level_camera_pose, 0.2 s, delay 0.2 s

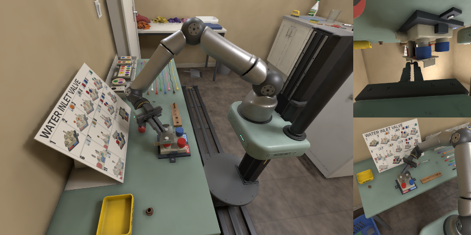R -51 462 437, 59 21 -78, 80 0 60, 8. Base. Camera 1379, 2 67 74, 100 -3 0
R487615359559521422580500560008 B500500500

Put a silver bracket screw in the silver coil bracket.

R487617359559521422580500560000
